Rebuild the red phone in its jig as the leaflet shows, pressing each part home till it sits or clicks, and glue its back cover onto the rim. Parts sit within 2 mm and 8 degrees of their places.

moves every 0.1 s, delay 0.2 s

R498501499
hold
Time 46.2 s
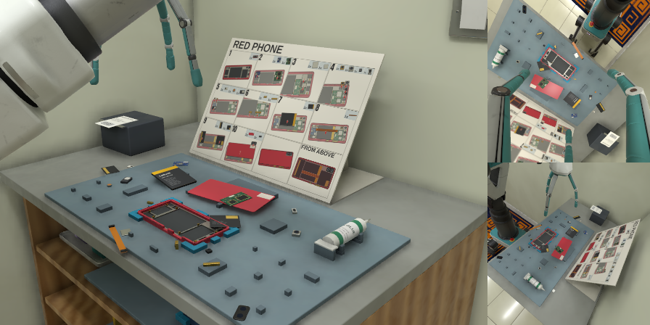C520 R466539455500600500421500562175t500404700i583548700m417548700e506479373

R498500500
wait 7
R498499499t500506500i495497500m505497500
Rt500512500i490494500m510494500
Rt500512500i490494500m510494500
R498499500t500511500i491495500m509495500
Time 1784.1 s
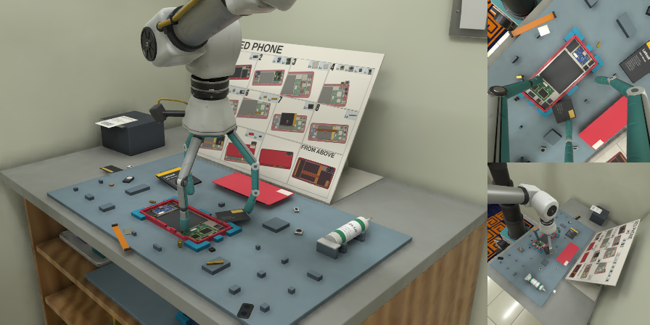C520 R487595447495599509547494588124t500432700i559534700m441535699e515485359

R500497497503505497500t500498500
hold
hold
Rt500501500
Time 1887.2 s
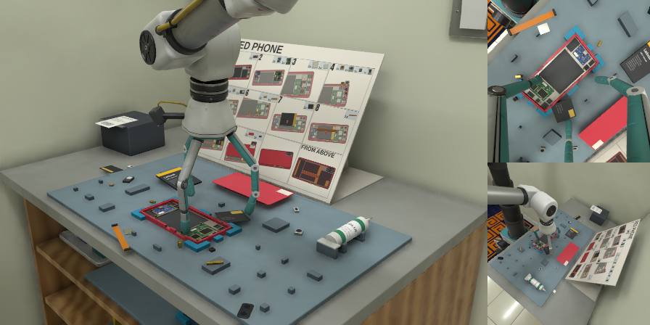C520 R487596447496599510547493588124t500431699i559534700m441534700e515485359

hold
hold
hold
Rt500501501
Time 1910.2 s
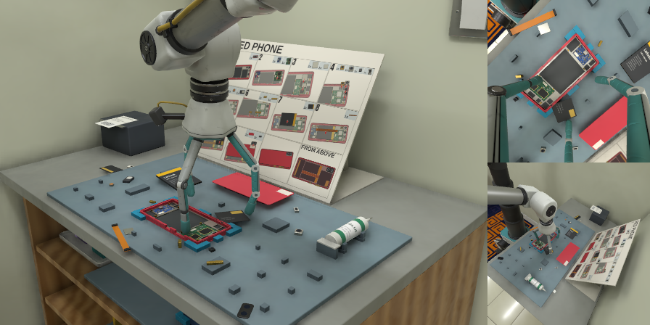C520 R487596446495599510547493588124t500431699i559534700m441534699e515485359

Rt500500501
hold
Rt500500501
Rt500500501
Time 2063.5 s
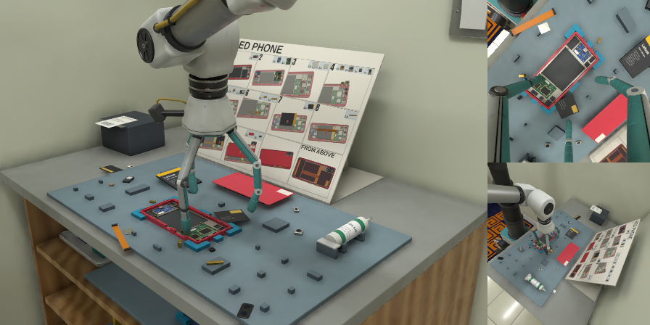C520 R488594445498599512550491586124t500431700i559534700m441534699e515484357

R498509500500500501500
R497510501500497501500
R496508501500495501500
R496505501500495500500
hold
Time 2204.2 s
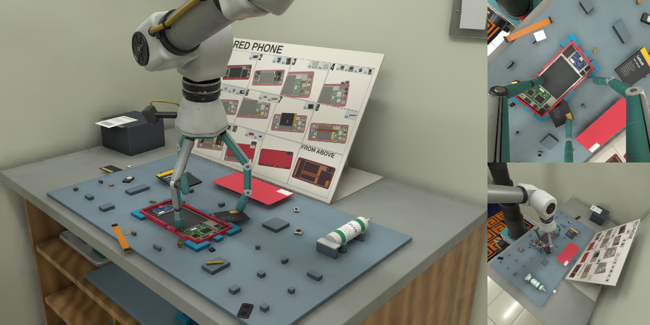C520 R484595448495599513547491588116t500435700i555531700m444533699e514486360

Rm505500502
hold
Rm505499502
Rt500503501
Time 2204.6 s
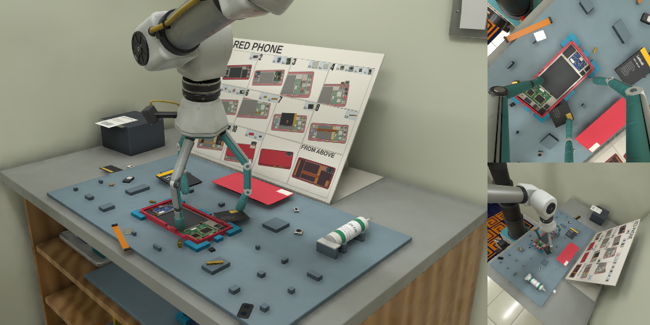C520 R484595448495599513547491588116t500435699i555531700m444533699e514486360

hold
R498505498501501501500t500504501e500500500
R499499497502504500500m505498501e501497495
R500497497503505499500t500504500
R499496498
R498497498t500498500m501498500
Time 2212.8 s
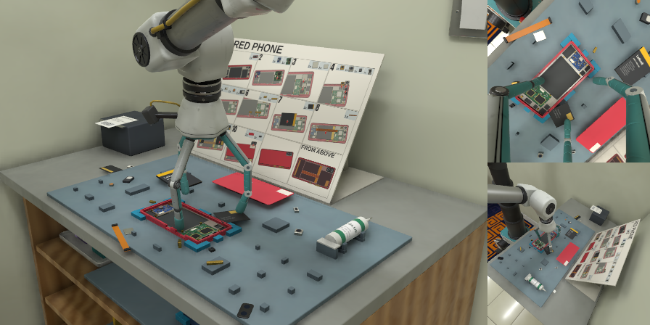C520 R484596448495599513548491587116t500436700i555531700m442530699e515485360

Rt500500501m506504502
hold
hold
Rm505502501
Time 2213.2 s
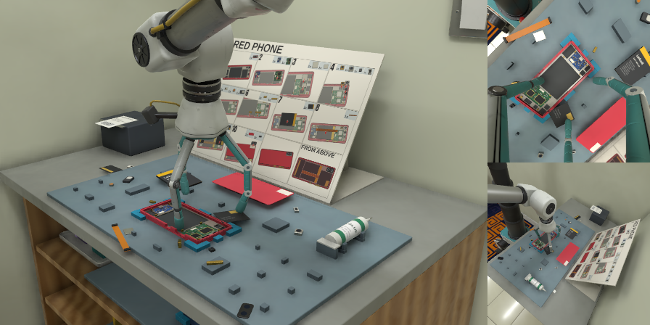C520 R484596448495599513548491587116t500436699i555531700m443532699e515485360

hold
hold
Rm504500501
Rt500501501
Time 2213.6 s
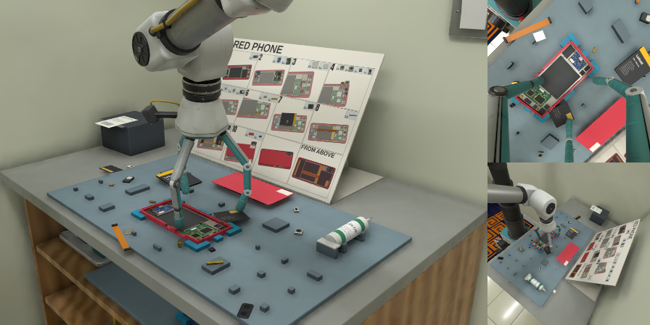C520 R484595448495599513548491587116t500435699i555531700m445534699e515485360

Rm504499501
hold
R498507499m503498501
R498502498501502500500t500502500
R499497497502504499500
R499496497502504499500m503497501
Rm501497501
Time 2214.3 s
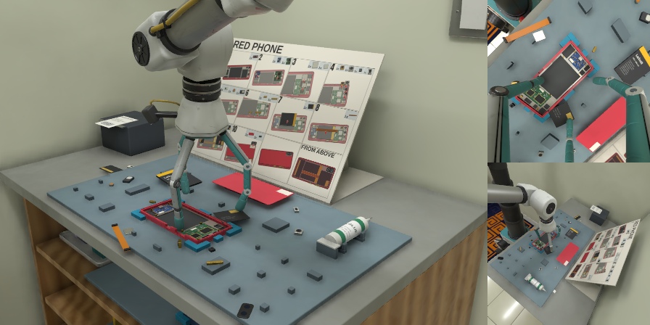C520 R484595448496599513549491587115t500436700i555531700m446535700e515485360

R498498498501501500500t500499500m499499500
Rm497500500
Rm497501499
hold
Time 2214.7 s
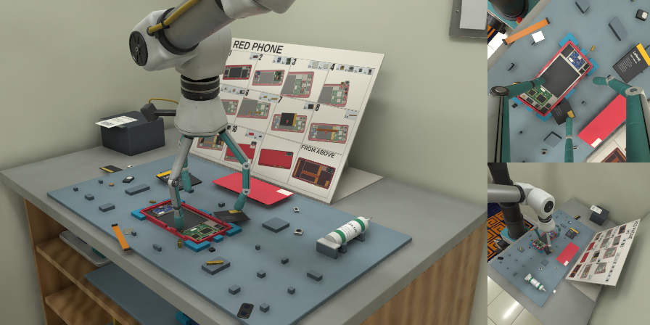C520 R484594448497599515551489585113t500436700i555531700m447531700e515485358

R499503500
R499507500499500501500
R498510501499498502500
R497509501499495502500
R496507501499494501500
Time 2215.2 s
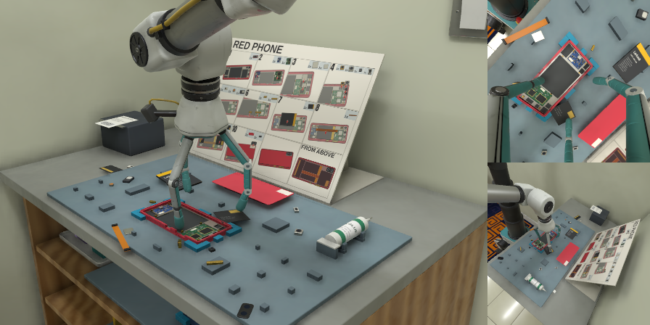C520 R485595448496599515551489585115t500436700i555531700m445532700e515485357

R496507501
hold
Rm504502501
hold
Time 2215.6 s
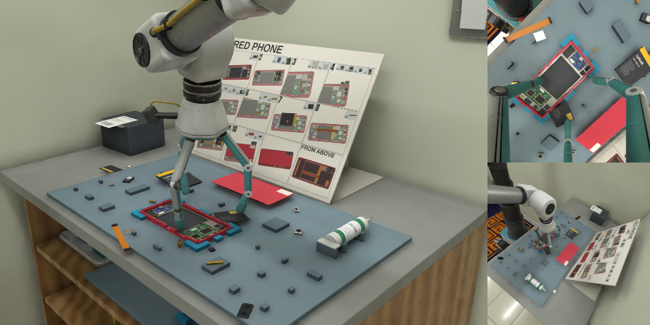C520 R484596448495599513547491588116t500436700i555531700m442531699e515485359

Rm505502502
Rm505501502
Rm505501502
Rt500501500m505501502
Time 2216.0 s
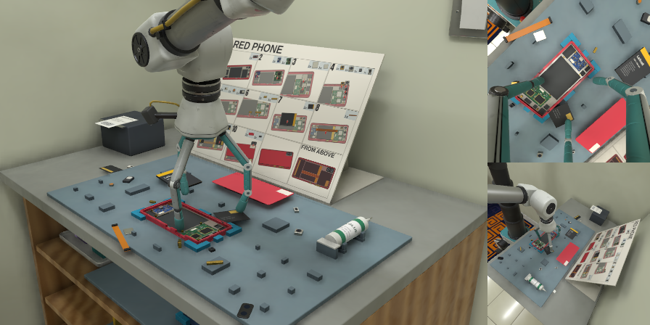C520 R484596448495599513547491588116t500436699i555531700m443532699e515485360

R498507499m505500501
Rm506500501
hold
Rm506499501
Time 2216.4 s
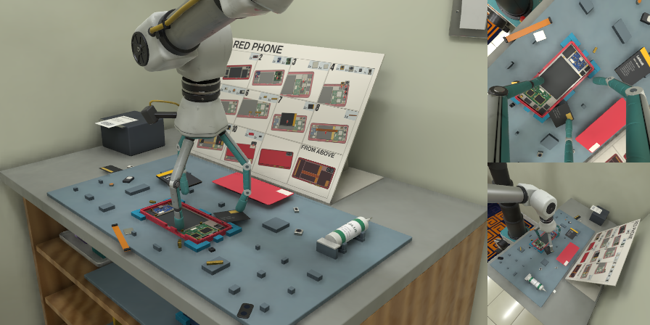C520 R484595448495599513547491588116t500435699i555531700m443533699e515485360

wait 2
Rt500502501
Rm506499501
Rm506498501
R498504498502501501500
R499499497502504500500m507498502
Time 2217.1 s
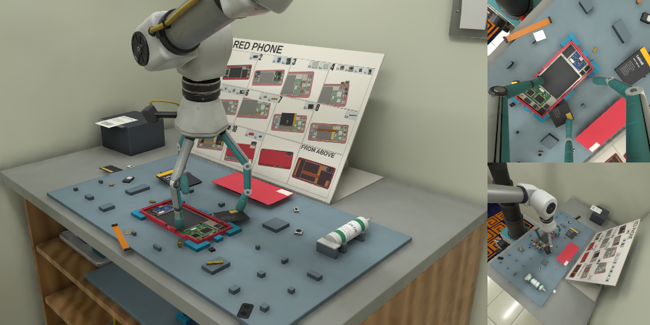C520 R484595448496599513547491588116t500435700i555531700m444533699e515485360

R499496497503505499500
R499496497
R498497498m501498500
Rt500499500m496500499
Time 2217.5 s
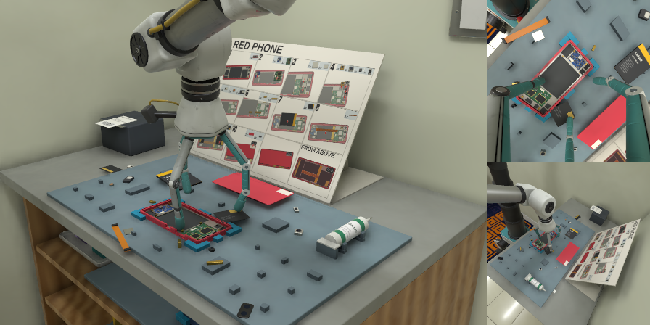C520 R485595448497599514551489585111t500437700i555531700m450532701e515485358

Rm495501499
Rm495501499
hold
R499505500499500501500
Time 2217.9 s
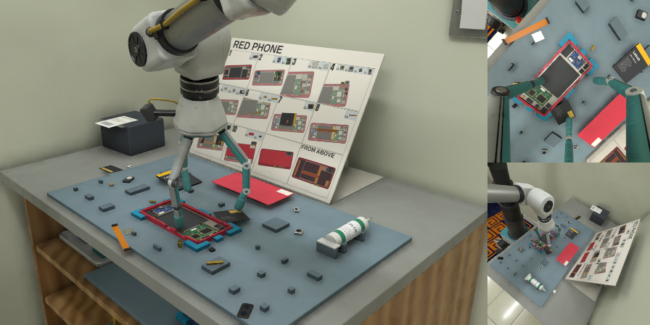C520 R484594448497599515551488585113t500436700i555531700m446532700e515485357

R499509500499499502500
R498510501498497502500
R496508502499494502500
Rt500500499
Rm502502501
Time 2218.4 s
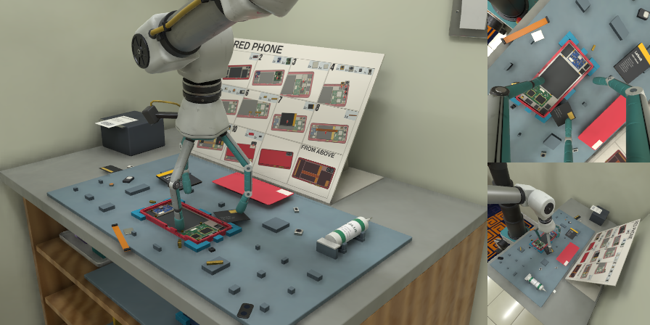C520 R485595448495599514551490586115t500436700i555531700m444531699e515485358

Rm504503501
hold
Rt500500501m505502501
Rm505502501
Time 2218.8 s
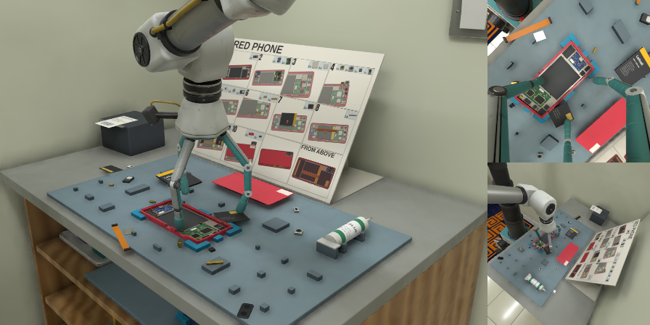C520 R484596448495599513547491588116t500436699i555531700m442531699e514485359

Rm505502501
hold
Rm505501502
hold
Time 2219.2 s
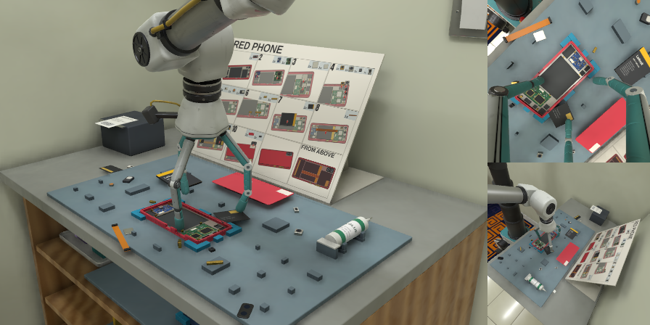C520 R484596448495599513547491588116t500436699i555531700m443533699e515485359

Rm505500502
hold
Rm505499501
Rt500501501
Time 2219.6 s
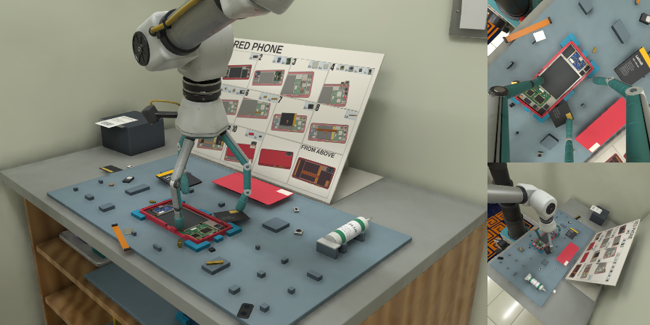C520 R484595448495599513547491588116t500435699i555531700m444534700e515485359

Rm505498501
hold
Rt500502500
R498507498m504497501
R498502497501502500500
R499497497502505499500
R499496497m504496501
hold
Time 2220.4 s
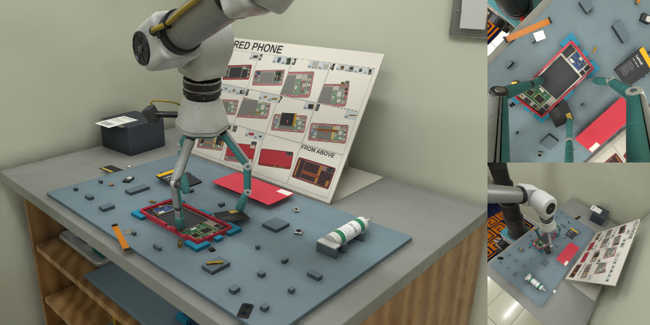C520 R484595448495599513548491587115t500436700i555531700m445534700e515485359

R498498498501501500500t500499500m499499500
Rm497501499
Rm496502499
hold
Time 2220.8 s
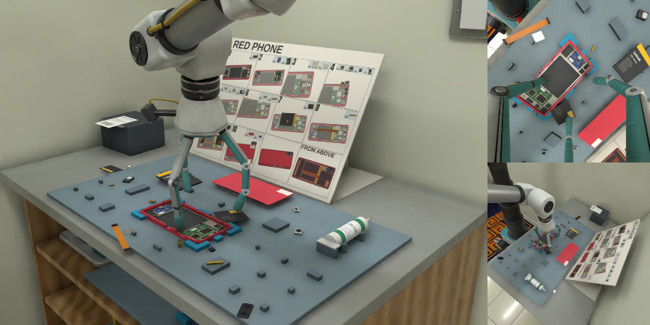C520 R484594448497599515551489585111t500437700i555531700m449530701e515485357

R499503500
R499507500499500501500
R498510501499498501500e500500509
R497509502499495502500
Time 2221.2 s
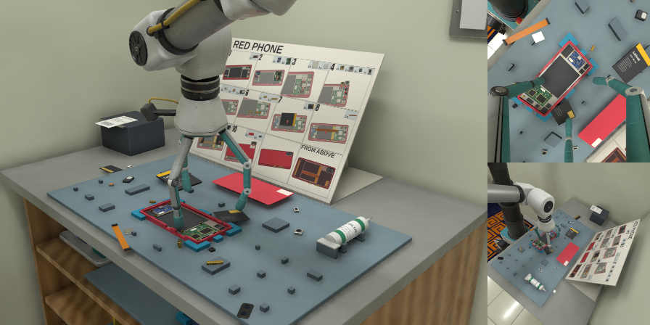C520 R484594448496599515551489585115t500436700i555531700m445532700e515485357

R496507502499494501500
hold
hold
Rm504503501
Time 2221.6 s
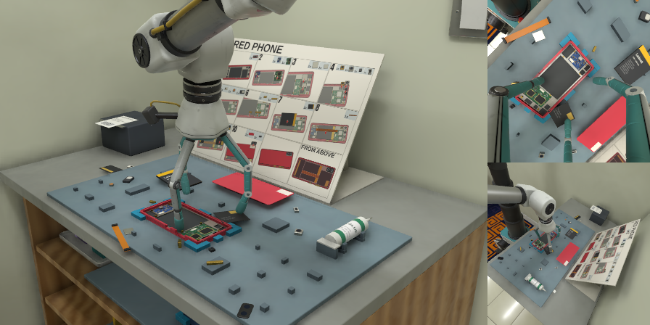C520 R484596448495599514549491587116t500436700i555531700m442530699e515485359

Rt500501500
Rm505503501
hold
Rm505502502
